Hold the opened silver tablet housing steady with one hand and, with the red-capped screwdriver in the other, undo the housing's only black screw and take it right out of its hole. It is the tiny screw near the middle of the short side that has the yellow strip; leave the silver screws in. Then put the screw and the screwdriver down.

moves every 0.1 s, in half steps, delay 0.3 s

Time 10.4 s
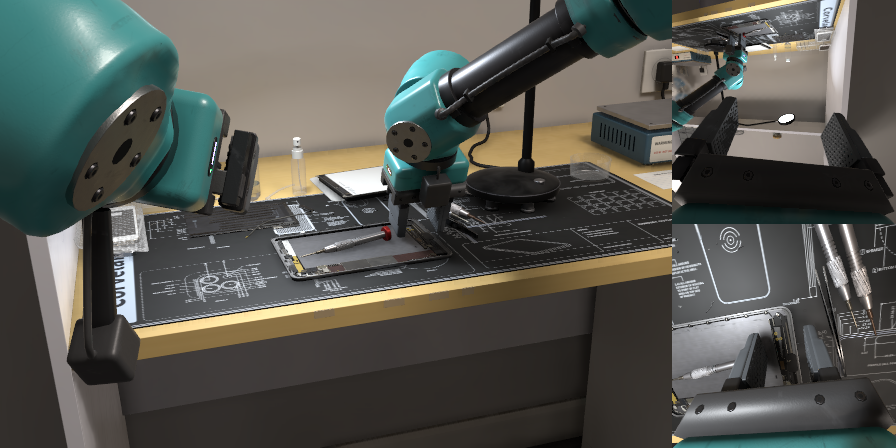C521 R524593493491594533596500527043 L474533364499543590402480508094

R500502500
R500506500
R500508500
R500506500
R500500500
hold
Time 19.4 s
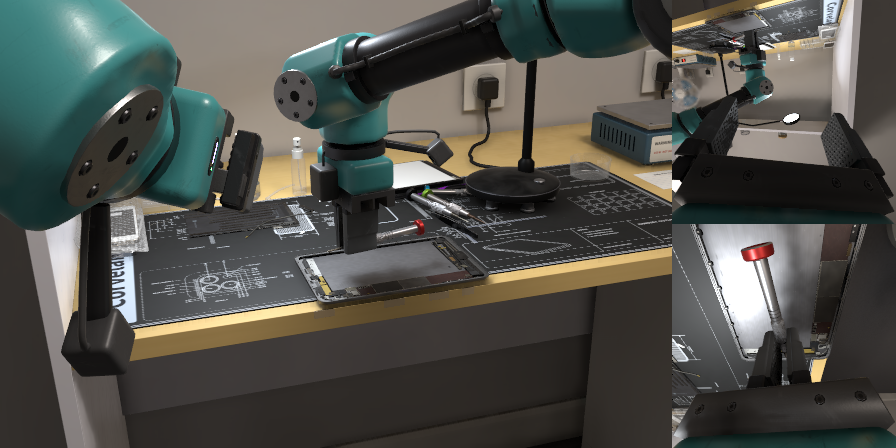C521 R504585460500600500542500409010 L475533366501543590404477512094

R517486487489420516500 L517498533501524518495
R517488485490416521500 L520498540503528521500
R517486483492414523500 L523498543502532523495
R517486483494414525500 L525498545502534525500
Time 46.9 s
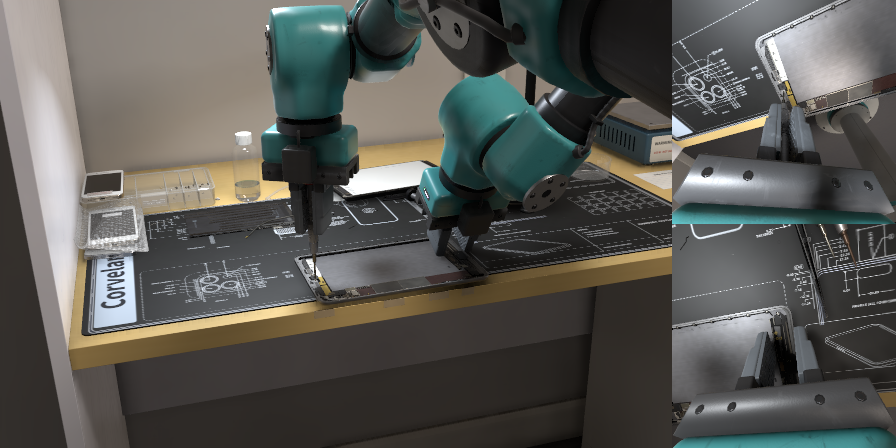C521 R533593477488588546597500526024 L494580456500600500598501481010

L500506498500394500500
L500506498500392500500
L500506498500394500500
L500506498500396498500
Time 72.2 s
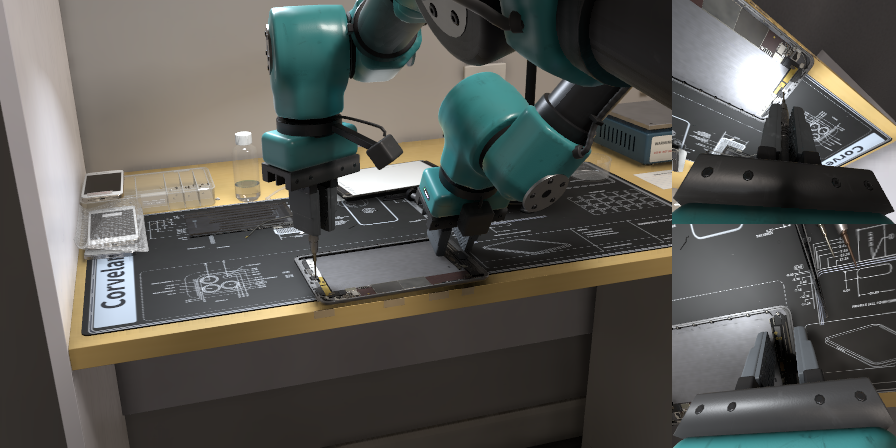C521 R533593477488588546597500526024 L494580455500600500429500430010

L500506500500394500500
L500506500500392500500
L500506500500392500500
L500506500500388500500
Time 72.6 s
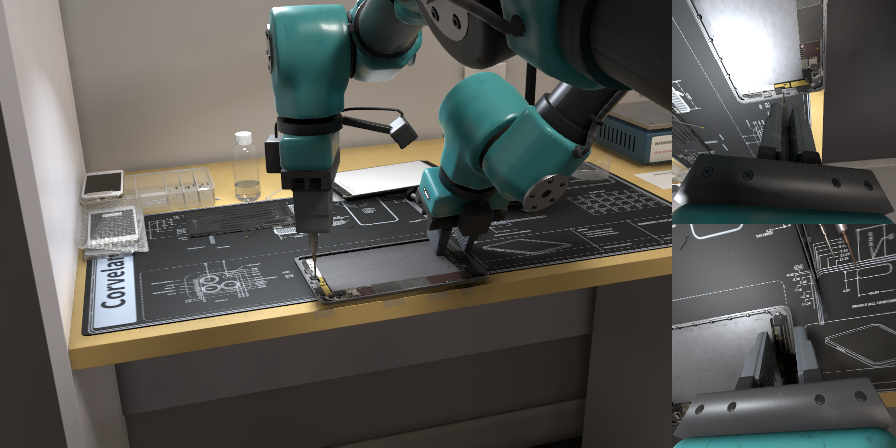C521 R533593477488588546597500526024 L494580456500600500499500400010

L500506500500390500500
L500506500498390498500
L500506500500390498500
L500506500500390500500
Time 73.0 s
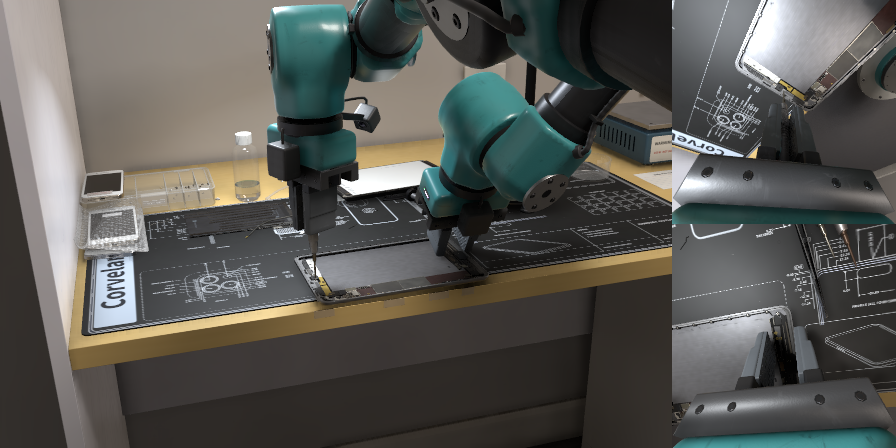C521 R533593477488588546597500526024 L494580456500600501571501430010

L500506500500392500500
L498506500500394498500
L498506500500394498500
L498506498500392498500
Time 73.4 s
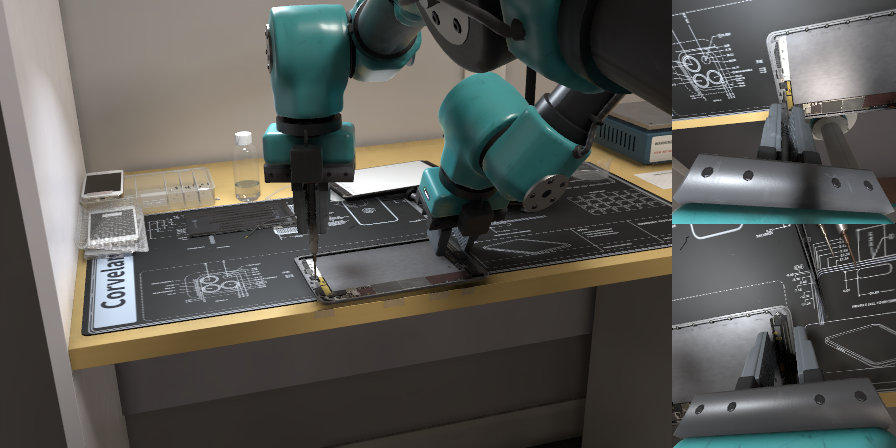C521 R533593477488588546597500526024 L494580456499600500600501503010

L500506498500396500500
L500506498500394500500
L500506498500394500500
L500506498500392500500
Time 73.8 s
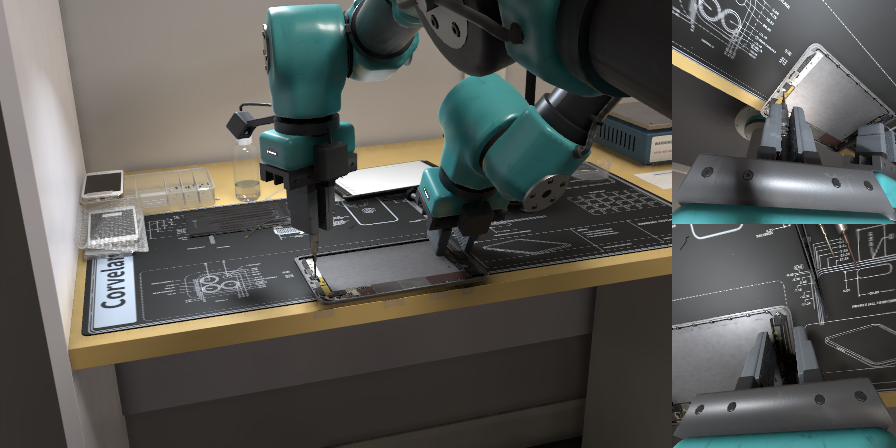C521 R533593477488588546597500526024 L493580456500600500569500572010

L500506498500392500500
L500506498500396500500
L500506498500396500500
L500506498500394500500
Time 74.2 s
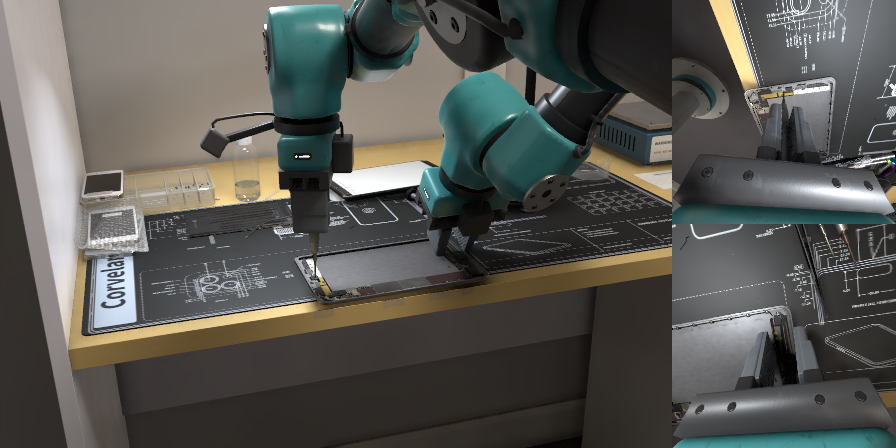C521 R533593477488588546597500526024 L493580456500600500499500600010

L502506498500394500500
L502506498500392500500
L502506498500394500500
L502502498500414500500
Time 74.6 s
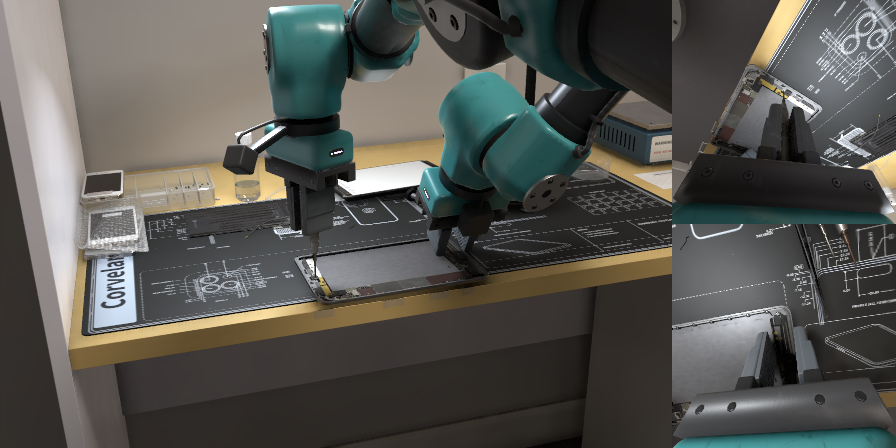C521 R533593477488588546597500526024 L493580455500600500430500571010

L502498500500456500500
L500494500500504500500
L498494500500556500500
L498496500500590500500
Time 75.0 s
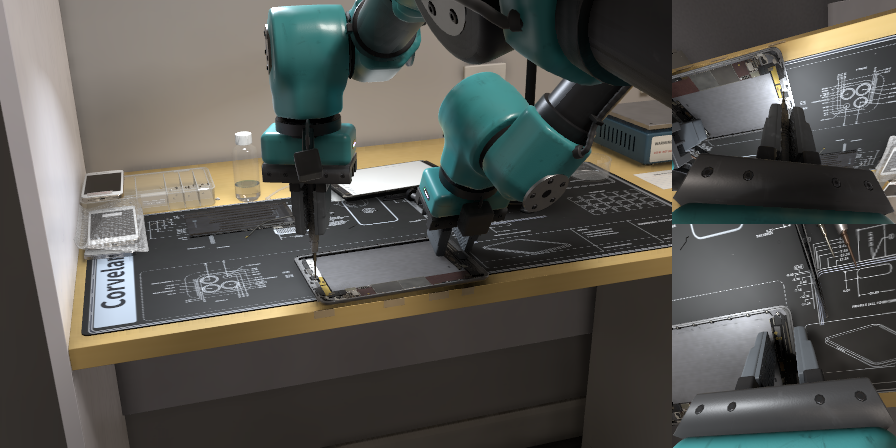C521 R533593477488588546597500526024 L494580455500600500401500513010

L500500502498602500500
L500500502500604500500
L500500500500604500500
L498500500500604500500
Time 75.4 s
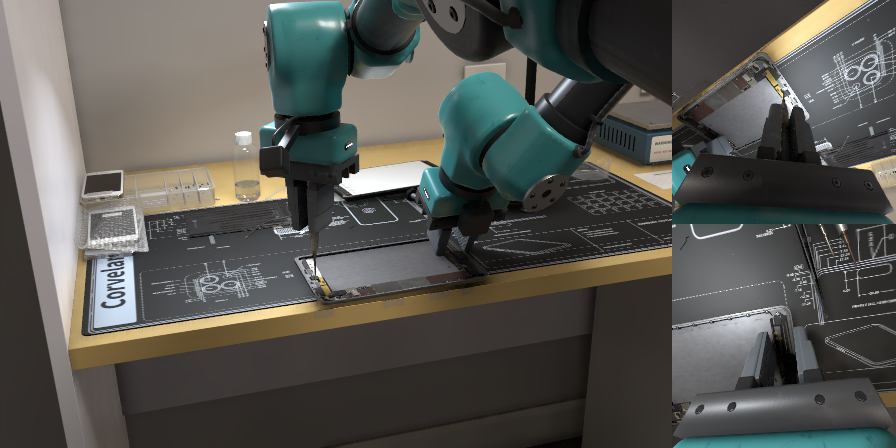C521 R533593477488588546597500526024 L493579455500600500417500555010

L500502502500602500500
L500500502500604500500
L500498502500602502500
L500500502500604502500
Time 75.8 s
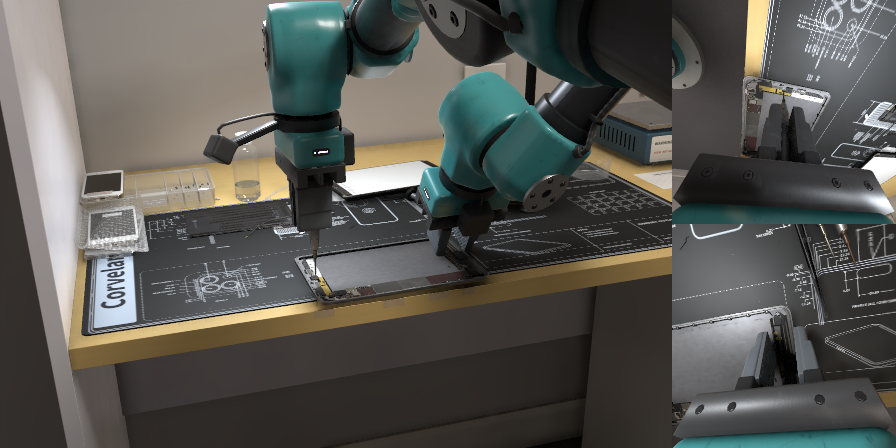C521 R533593477488588546597500526024 L493579455500600500480500598010

L502500500498604500500
L502500500498602500500
L502500502500606500500
L502500502500606500500
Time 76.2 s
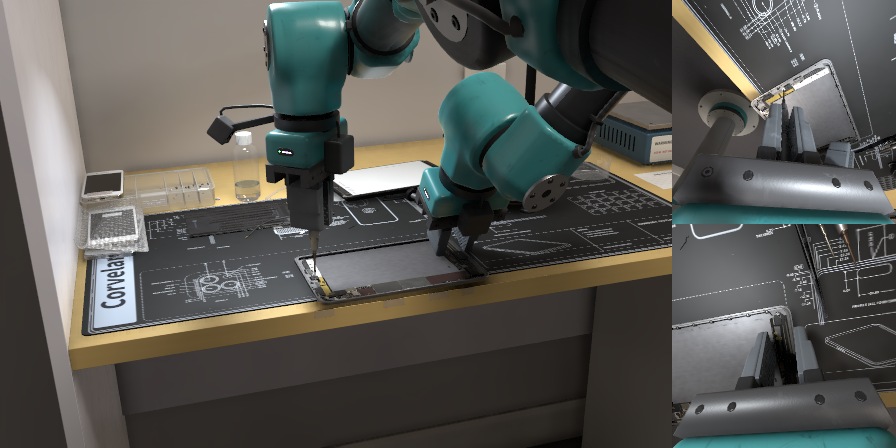C521 R533593477488588546597500526024 L493579456500600500554500584010

L502500500500604500500
L500500500500604500500
L500498500500604500500
L502500498500604500500
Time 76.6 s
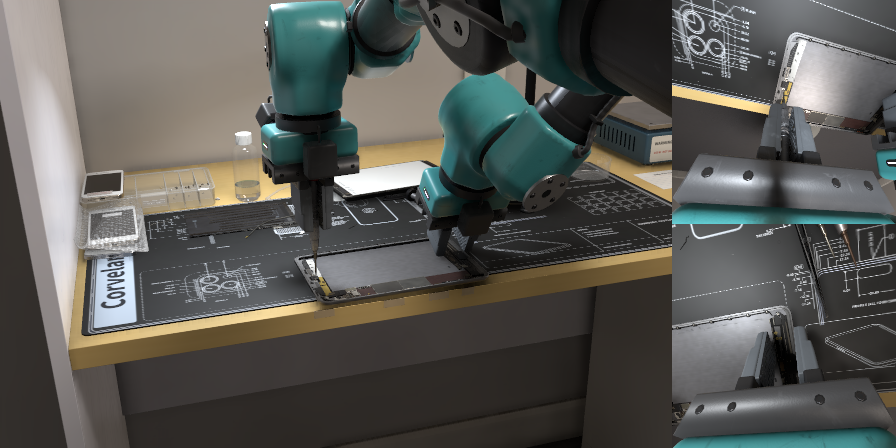C521 R533593477488588546597500526024 L494579456500600500597500522010

L502500498500606500500
L500500498500606500500
L500500498500608500500
L500500500500604500500
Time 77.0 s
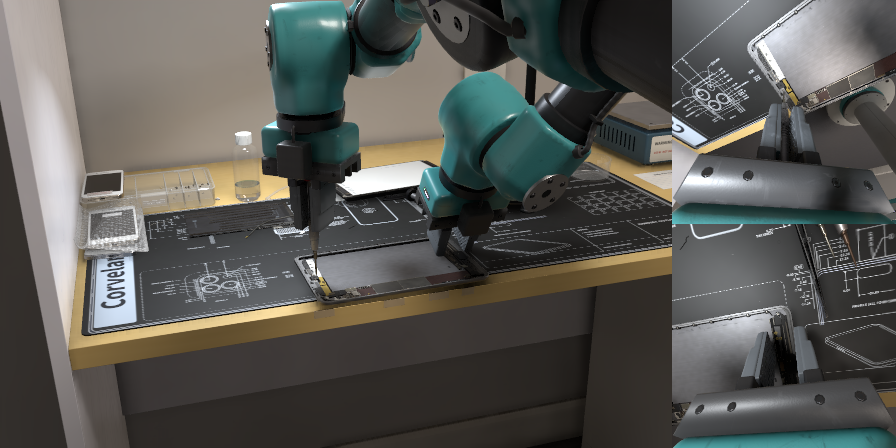C521 R533593477488588546597500526024 L494579456500600500585500448010

L500500500500606500500
L500500498500606502500
L500498498500604502500
L500500498500604500500
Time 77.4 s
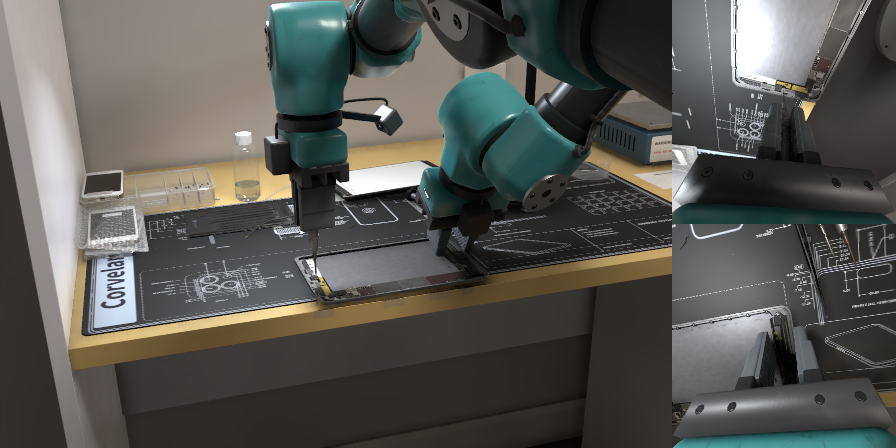C521 R533593477488588546597500526024 L494579456500600500522500403010

L498500498500604500500
L498500500500604500500
L500500500500602500500
L500504500500578500500
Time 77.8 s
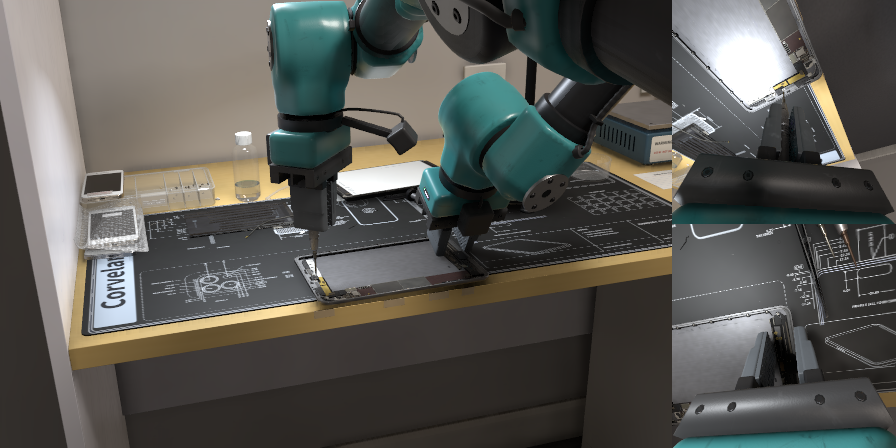C521 R533593477488588546597500526024 L494579455500600500447500415010

L498508500500534500500
L500510500500508500500
hold
hold
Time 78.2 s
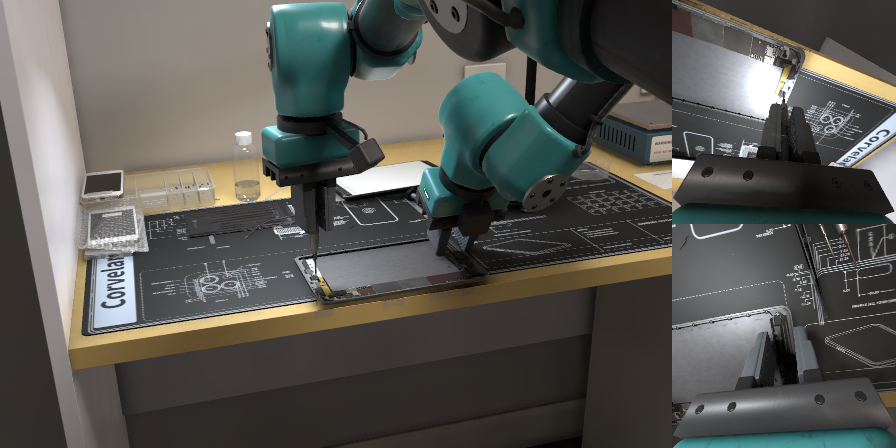C521 R533593477488588546597500526024 L494580455500600500408500462010

L500506500500456500500
L500506500500414498500
L500506502500396500500
L502506502500394500500
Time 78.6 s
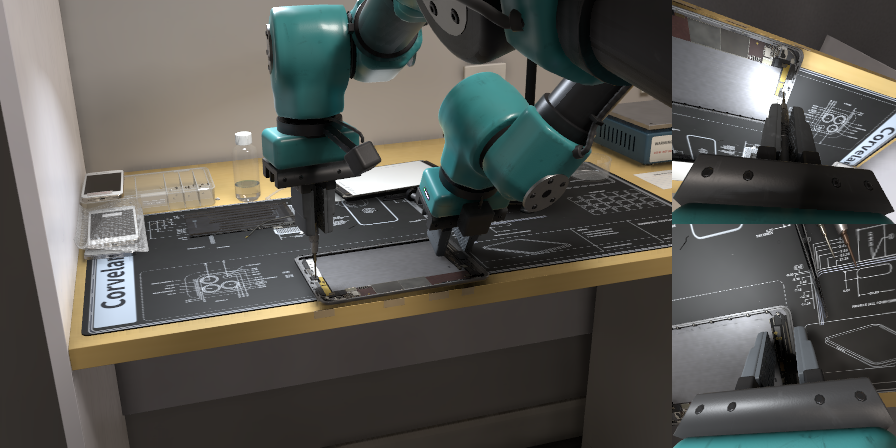C521 R533593477488588546597500526024 L494580455500600500408500460010

L502506500500394500500
L502506500500396500500
L500506500500394500500
L500506500500396500500
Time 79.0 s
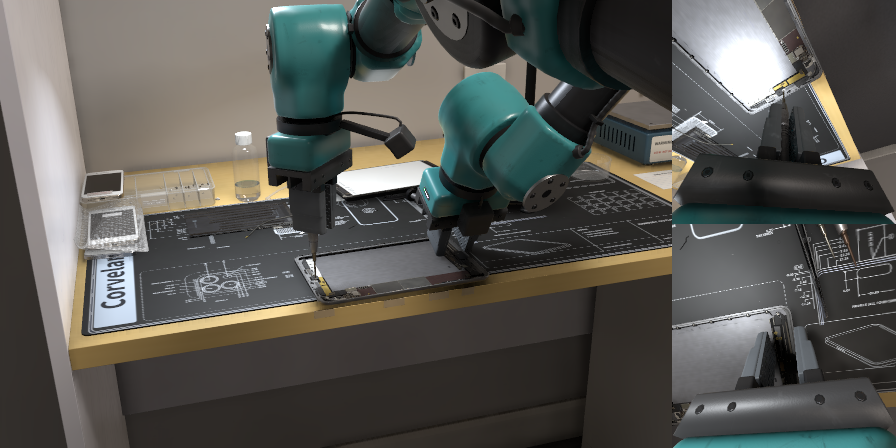C521 R533593477488588546597500526024 L494580455500600500461500408010

L500506500500394500500
L500506500500392500500
L500506500500394500500
L500506500500394498500
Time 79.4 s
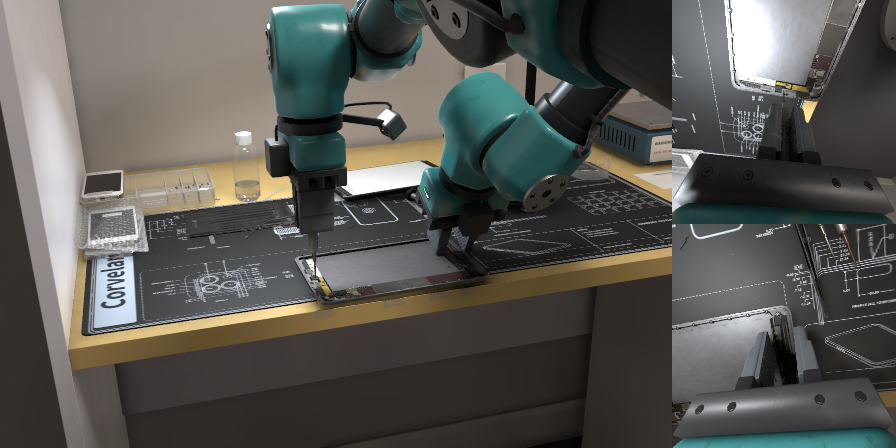C521 R533593477488588546597500526024 L494580456500600500536500407010

L500506500500394498500
L500506500500394500500
L500506500498394500500
L500506500500394498500
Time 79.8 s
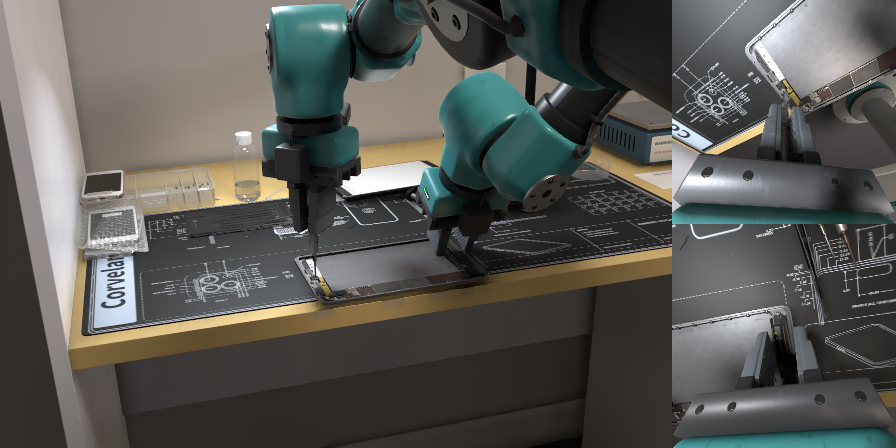C521 R533593477488588546597500526024 L494580456500600501591500459010

L498506500500396498500
L498506500500392500500
L500506498500394500500
L500506498500394500500
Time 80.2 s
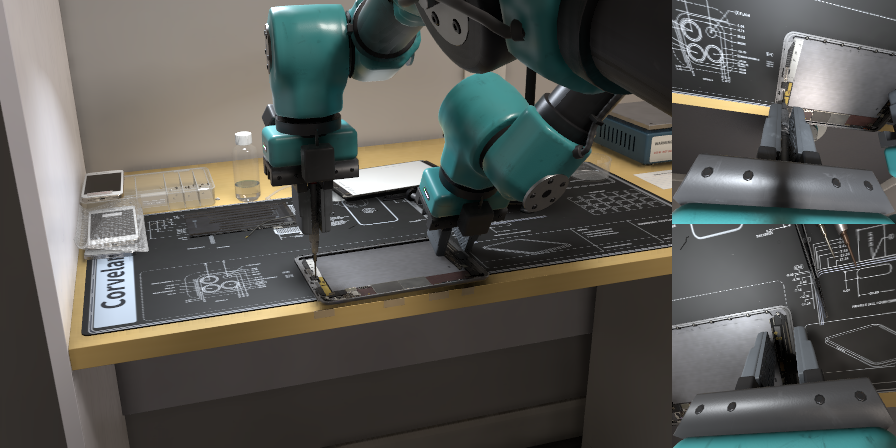C521 R533593477488588546597500526024 L493580456500600500594500534010

L500506498500392500500
L500506498500396500500
L500506498500394500500
L500506498500394498500
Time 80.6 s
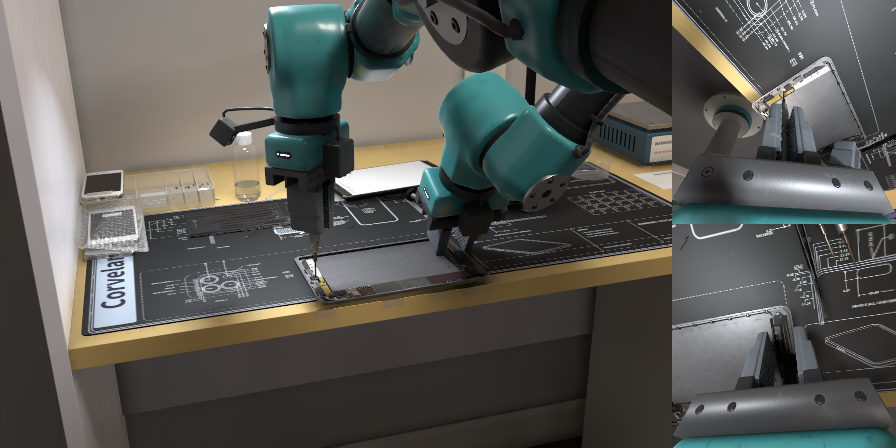C521 R533593477488588546597500526024 L493580456500600500543500590010

L500506498500392500500
L502506498500394500500
L502506498500396500500
L502506498500394500500
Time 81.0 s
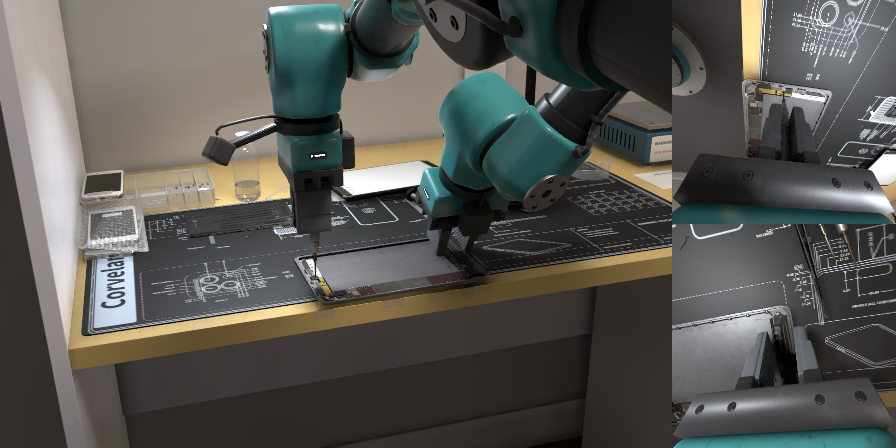C521 R533593477488588546597500526024 L493580455500600500467500594010

L502506498500396500500
L502504500500404498500
L500498500500440498500
L500494500500488500500
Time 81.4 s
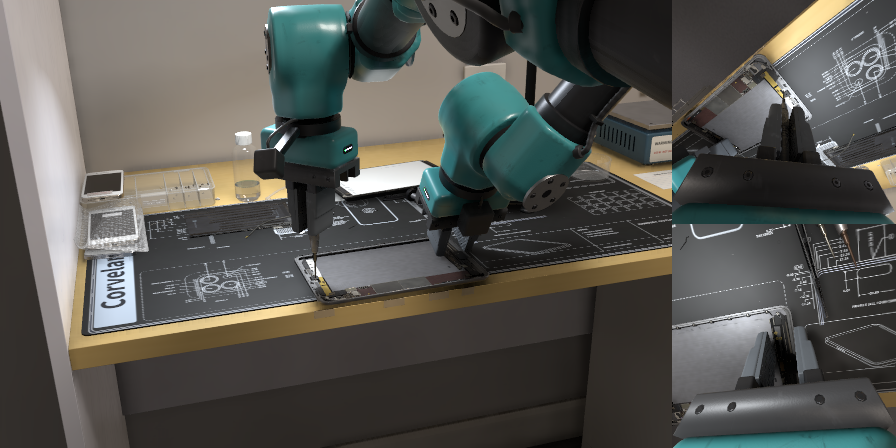C521 R533593477488588546597500526024 L493580455500600500411499545010

L500494500500542500500
L500498500500582500500
L500500500500600500500
L500500500500604502500
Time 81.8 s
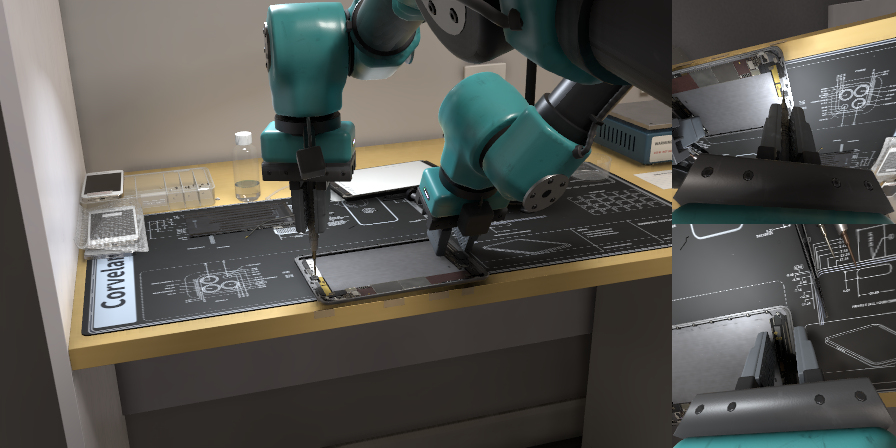C521 R533593477488588546597500526024 L494579455500600500402500518010

L500498502500604502500
L500498502498604500500
L500500502498604500500
L500502500500602500500
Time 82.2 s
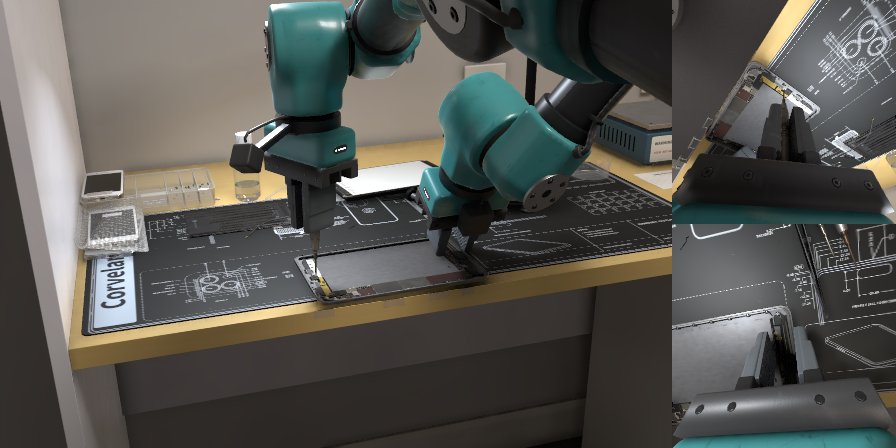C521 R533593477488588546597500526024 L494579455500600500439499579010

L500500500500604500500
L500500500500604500500
L500500502500604500500
L500500502500606500500
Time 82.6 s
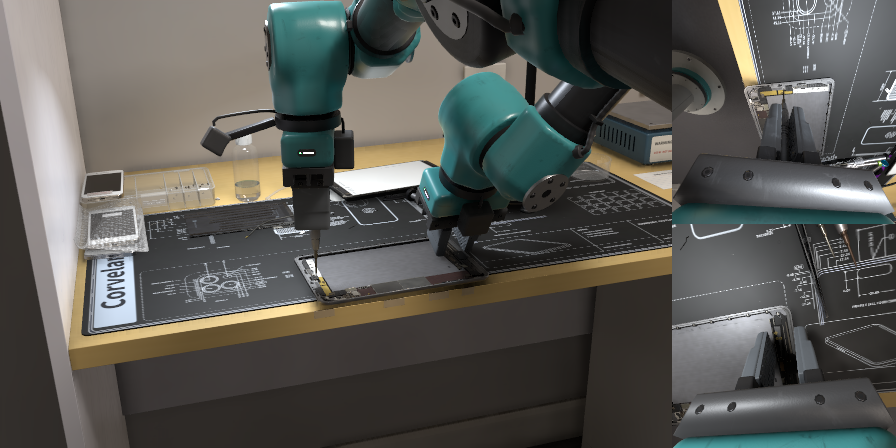C521 R533593477488588546597500526024 L493579456500600500512500599010

L500500500500602500500
L502500500500602500500
L502500500500604502500
L502500500500602502500
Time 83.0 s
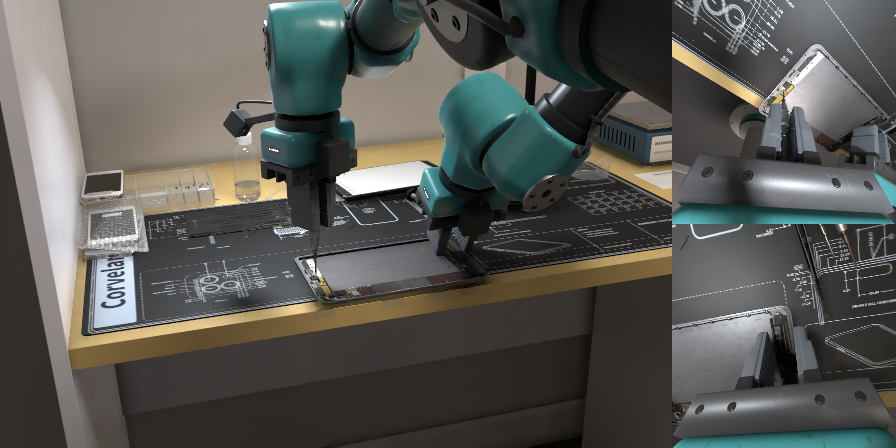C521 R533593477488588546597500526024 L493579456500600500573500569010

L500498500500604500500
L500500500498604500500
L500500498500604500500
L502500498500602500500
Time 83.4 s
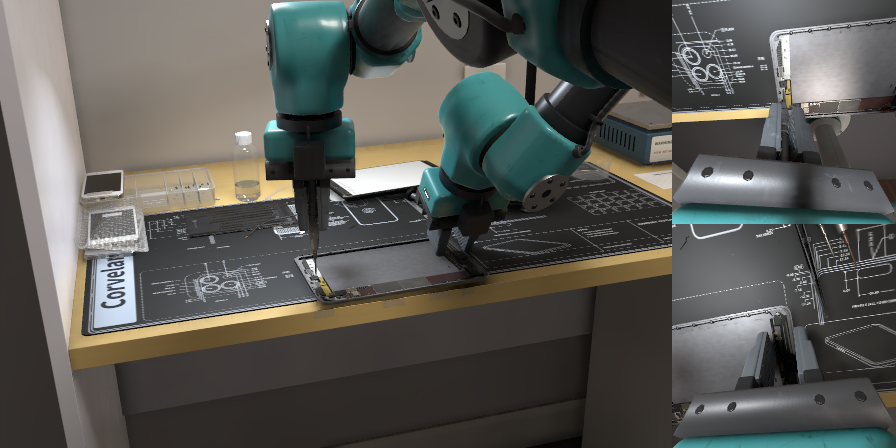C521 R533593477488588546597500526024 L494579456500600500599500489010

L500498500500604500500
L502502500500604502500
L500500498500604500500
L500500498500606500500
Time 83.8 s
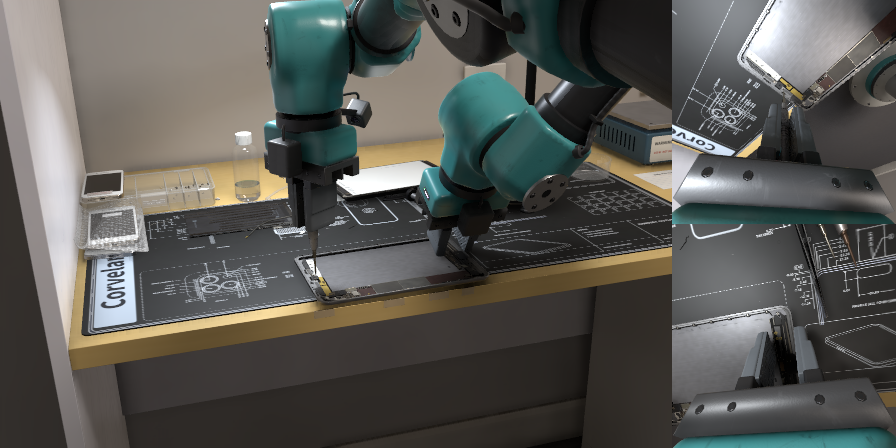C521 R533593477488588546597500526024 L494579456500600500564500423010

L498500500500602500500
L500500500500602500500
L500500498500602500500
L500500498500604500500
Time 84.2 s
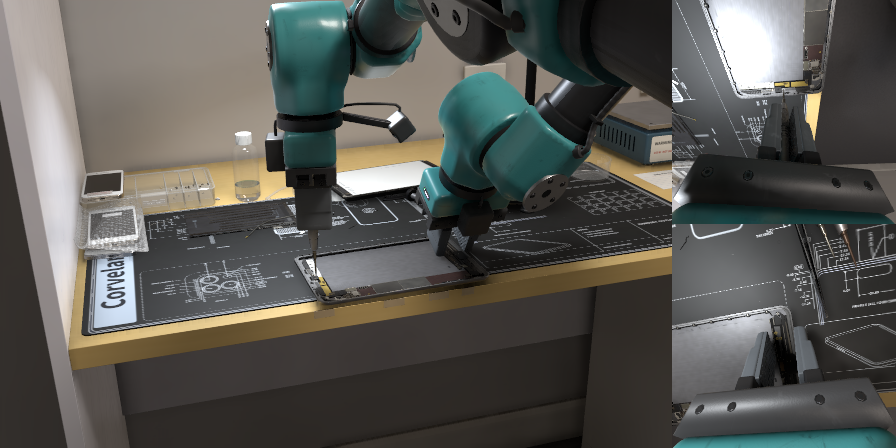C521 R533593477488588546597500526024 L494579455500600500491500400010

L498500500500602500500
L498502500500590500500
L500506500500552500500
L500510500500518500500
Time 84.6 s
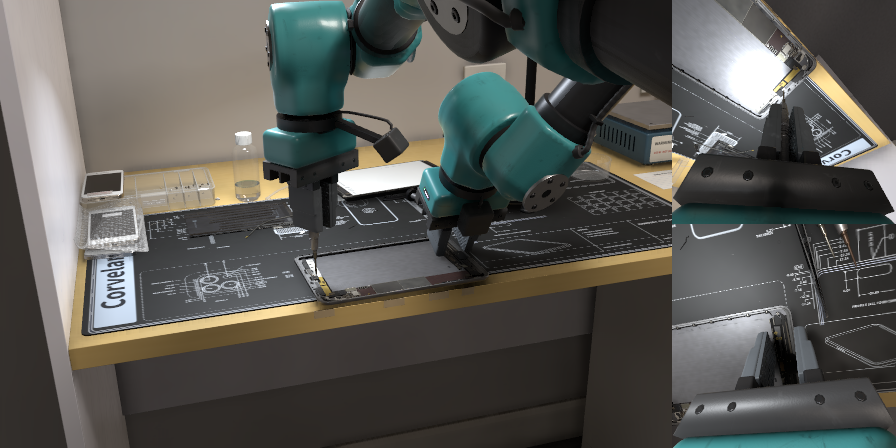C521 R533593477488588546597500526024 L494579455500600500424500435010

hold
hold
L500506500500456500500
L500506500500414500500
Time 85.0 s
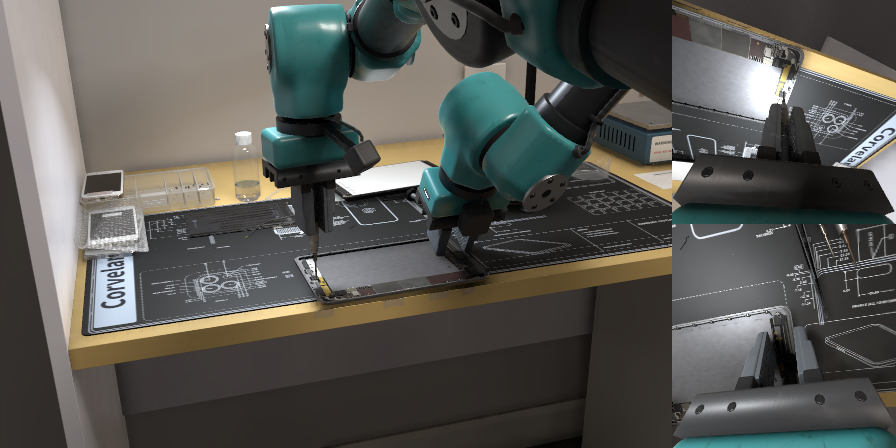C521 R533593477488588546597500526024 L494580455500600500407500463010

L500506500500396500500
L500506500500392502500
L500506500500392502500
L500506500500394500500
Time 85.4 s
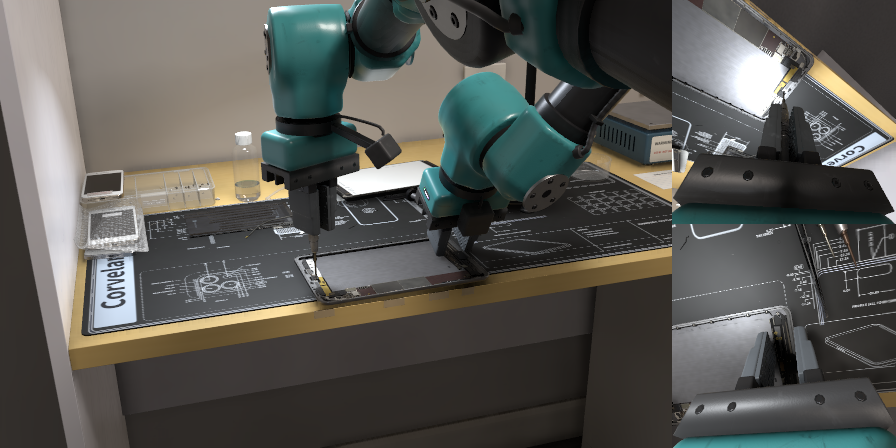C521 R533593477488588546597500526024 L494580455501600500428501430010

L500506500500394500500
L500506500498394500500
L500506500498392500500
L500506500500392500500
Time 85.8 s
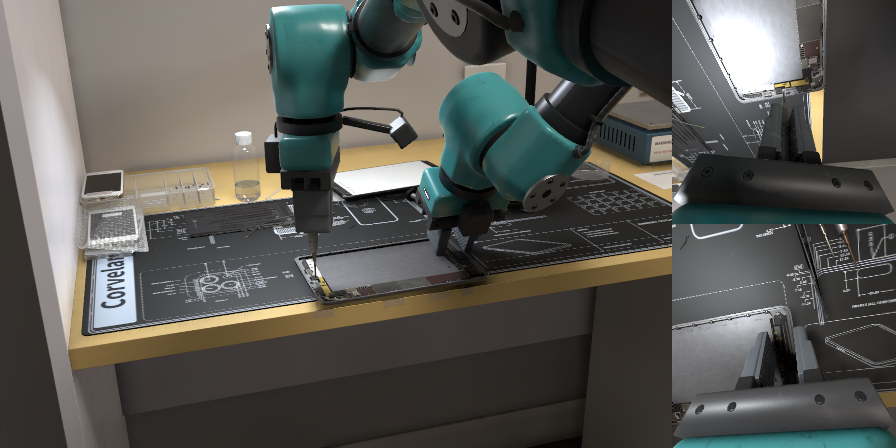C521 R533593477488588546597500526024 L494580455500600501498501400010

L500506500500396500500
L500506500500394500500
L500506500500394498500
L498506500500394498500
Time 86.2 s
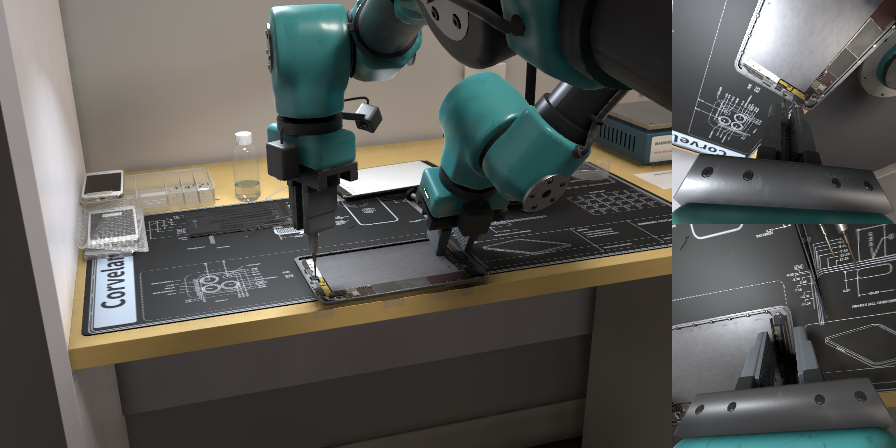C521 R533593477488588546597500526024 L494580456500600500561500421010

L498506500500394498500
L500506500500394500500
L500506500500392500500
L500506498500394500500
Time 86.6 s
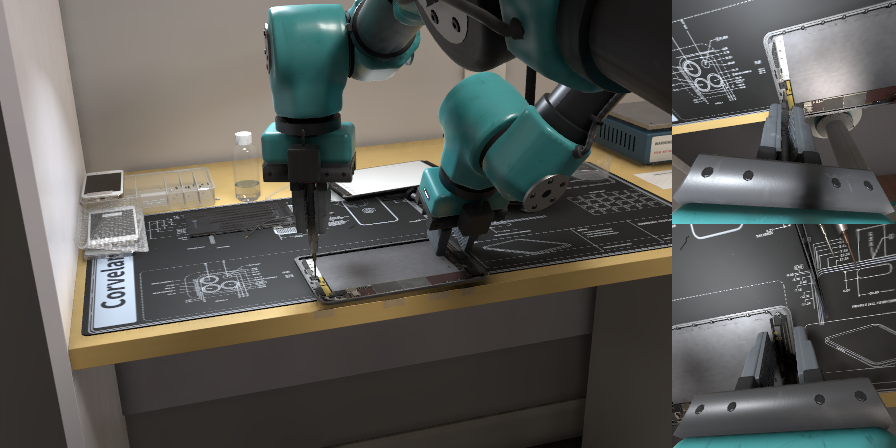C521 R533593477488588546597500526024 L494580456500600500600500496010

L500506498500392498500
L500506498500394498500
L500506500500394500500
L500506500500392500500
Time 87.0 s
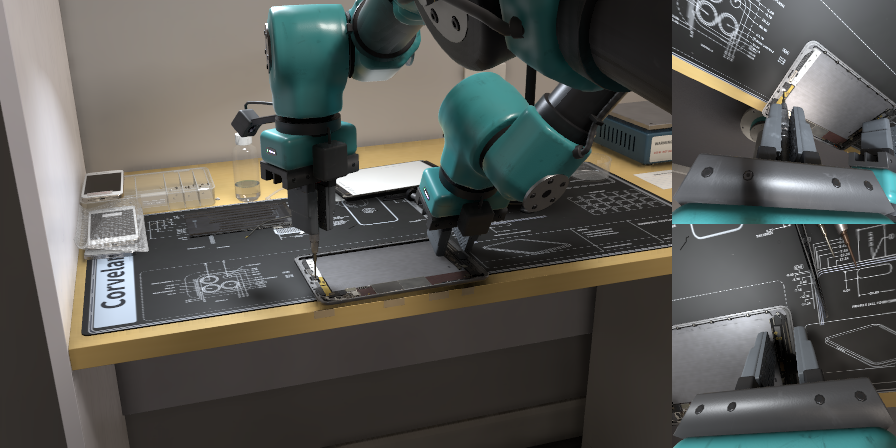C521 R533593477488588546597500526024 L493580456500600500574500567010

L500506498500394500500
L500506498500394498500
L500506498500394498500
L502506500500394500500
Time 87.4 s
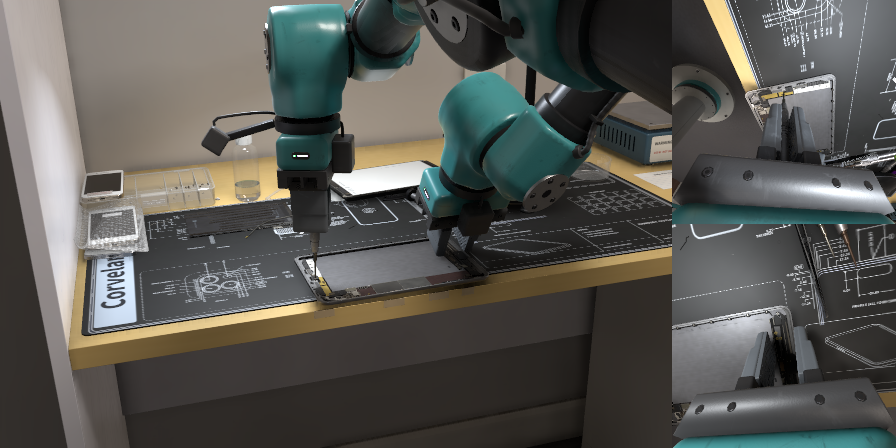C521 R533593477488588546597500526024 L493580456500600500505500600010

L502506500500396500500
L502506500500394500500
L500506498500394500500
L502504500500402500500
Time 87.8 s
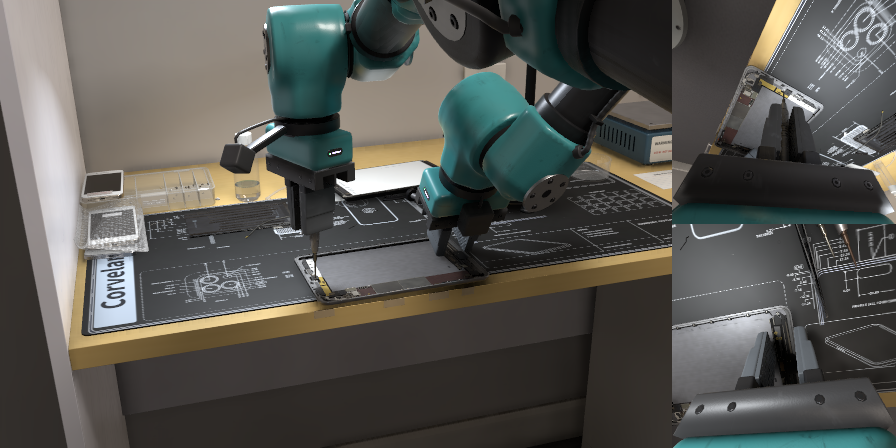C521 R533593477488588546597500526024 L493580455500600500433500575010

L500498500500440500500
L500494500500488500500
L500494500500542500500
L500498500500584500500
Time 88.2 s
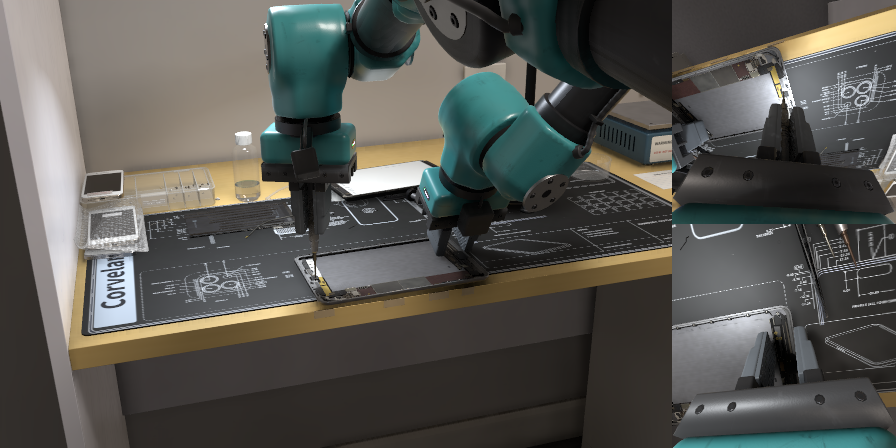C521 R533593477487588546597500526024 L494580455500600500401500514010

L500500500500600500500
L500500500500602500500
L500500500500604500500
L500500502500604500500
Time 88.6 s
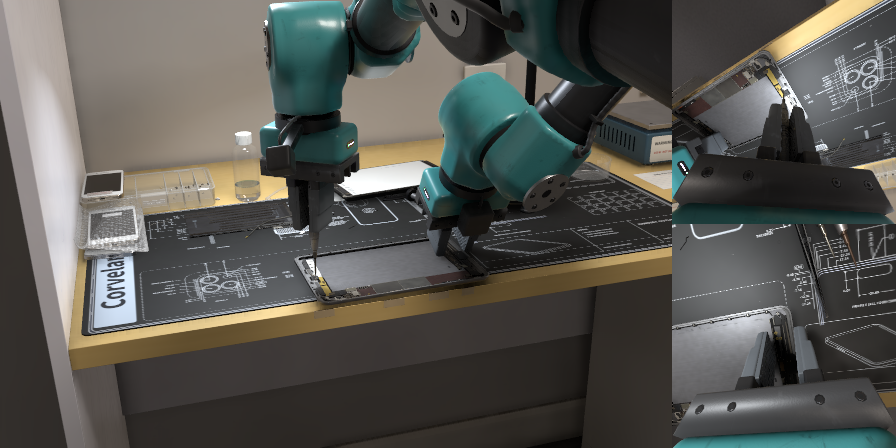C521 R533593477488588546597500526024 L493579455500600500414500550010

L500498502500604500500
L500500500500602500500
L500500500500604500500
L500500500500604500500
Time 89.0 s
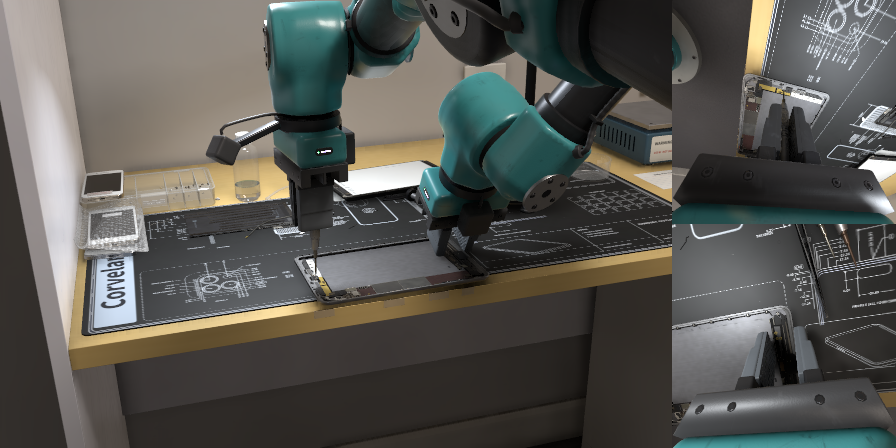C521 R533593477488588546597500526024 L493579456500600500473500596010

L500500502500602502500
L500500502500606502500
L502500500500606500500
L500500500500604500500
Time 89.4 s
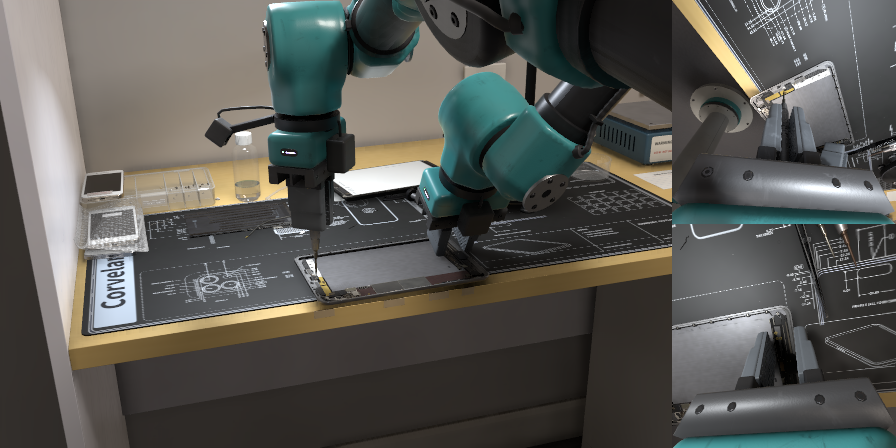C521 R533593477488588546597500526024 L493579456500600500548500588010

L500500500500604500500
L502500500498604500500
L502498500500602500500
L500500500500604500500
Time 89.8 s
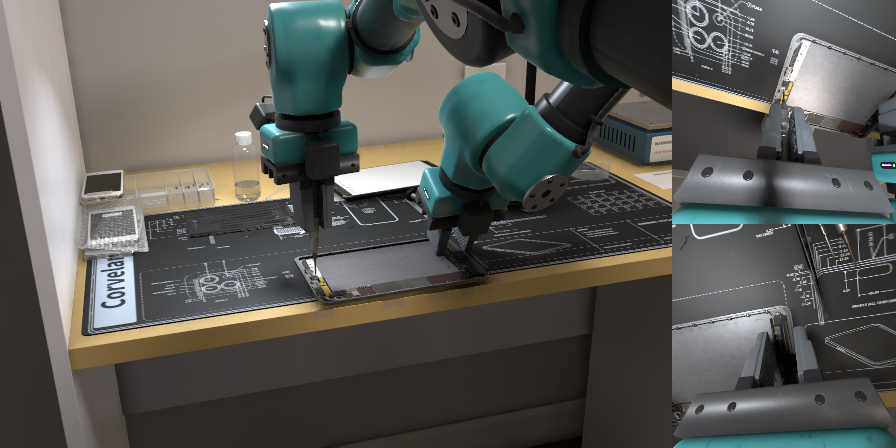C521 R533593477488588546597500526024 L493579456500600501592500538010

L500500500500606502500
L500500500500604502500
L500498500500606500500
L500500498500604500500
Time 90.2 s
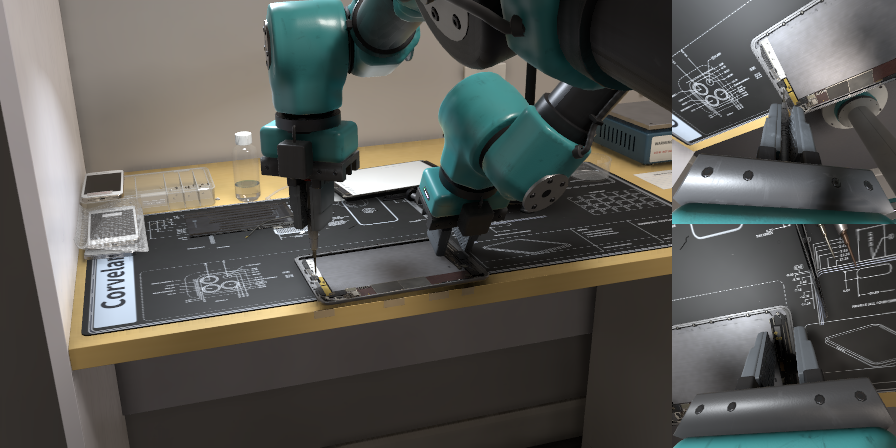C521 R533593477488588546597500526024 L494579456500600500589500454010

L502502498500602500500
L500500498500604500500
L500500500500604500500
L498498500500604500500
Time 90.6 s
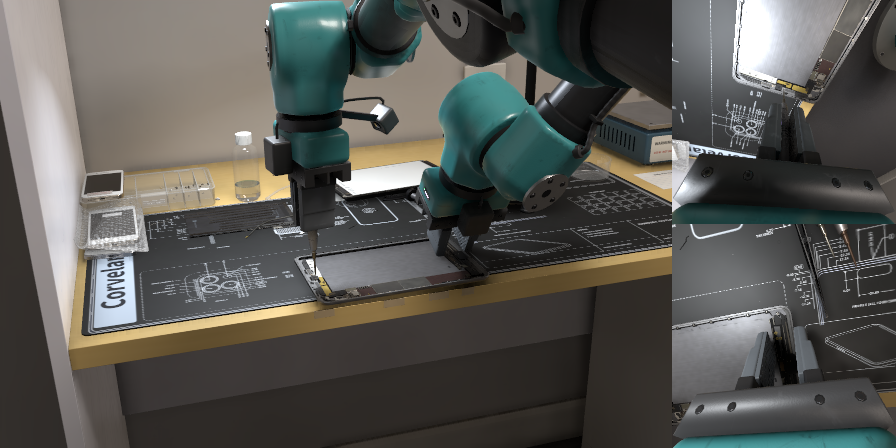C521 R533593477488588546597500526024 L494579455500600500531500405010

L500500500500604500500
L500500498500604500500
L500500498500604500500
L498502500500590500500
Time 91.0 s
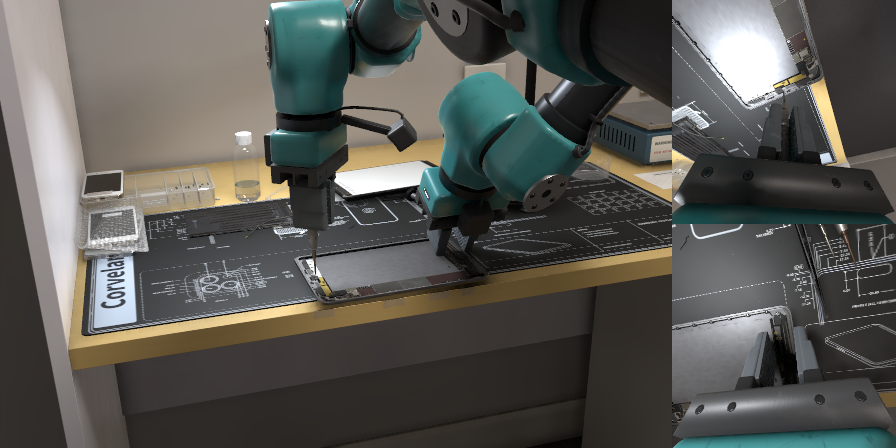C521 R533593477488588546597500526024 L494579455500600500455500411010

L498506500500554500500
L500510500
hold
hold
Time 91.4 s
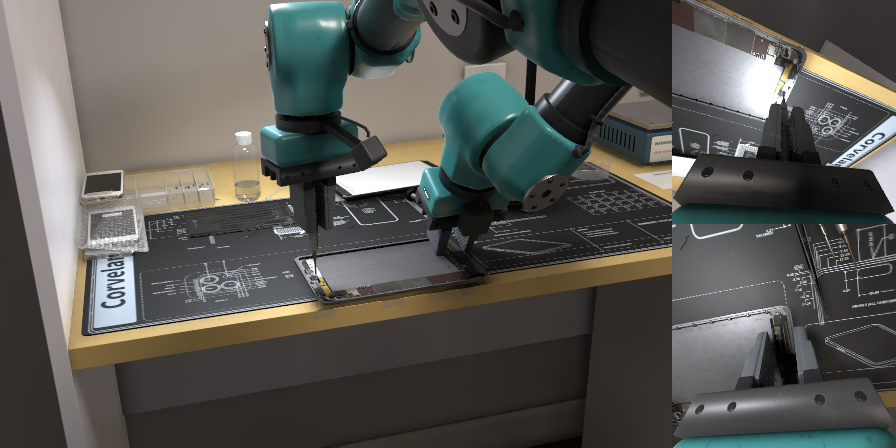C521 R533593477488588546597500526024 L494579455500600500408500460010

L500506500500456500500
L502506502500414500500
L502506502500396500500
L502506500500394500500
